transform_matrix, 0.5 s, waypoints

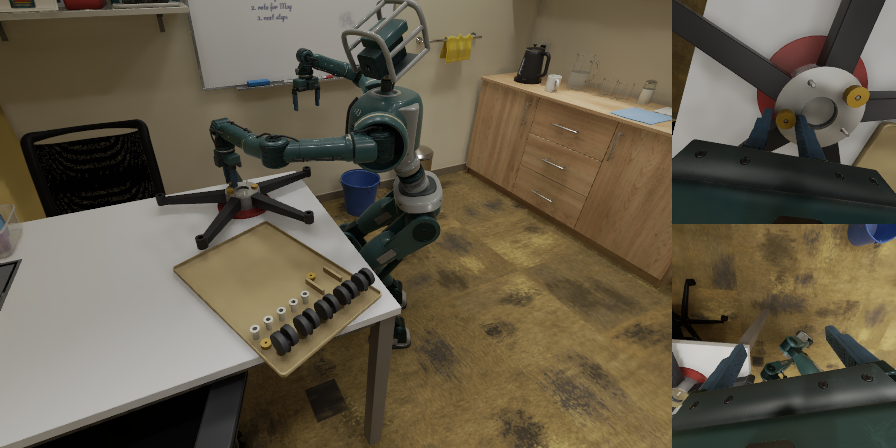R 368 -401 232, 1 0 -100, -70 -72 -1, 110. L 586 90 87, 0 0 -100, -75 67 0, 33. Base. Camera 84 1298 733, 8 -83 -56, -100 -9 -1
right matrix: 0.717 -0.697 0.009 0.368 -0.697 -0.717 -0.001 -0.401 0.008 -0.005 -1.000 0.232; gripper: 0.110
left matrix: -0.666 -0.746 0.005 0.586 -0.746 0.666 0.001 0.090 -0.004 -0.003 -1.000 0.087; gripper: 0.033
base: 0.000 0.000 0.000

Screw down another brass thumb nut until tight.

right matrix: 0.717 -0.697 0.009 0.369 -0.697 -0.717 -0.002 -0.401 0.008 -0.005 -1.000 0.232
left matrix: 0.472 -0.882 0.001 0.586 -0.882 -0.472 -0.004 0.090 0.004 0.001 -1.000 0.087
